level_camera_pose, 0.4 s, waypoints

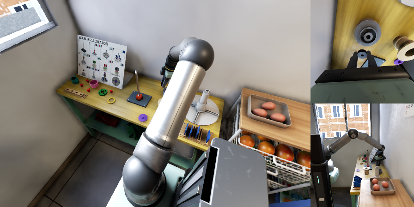R 53 627 681, -26 96 -3, 10 0 -99, 28. Camera 712, 0 77 63, 100 0 0
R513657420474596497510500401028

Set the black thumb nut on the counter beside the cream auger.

R530660397474597497510500401021
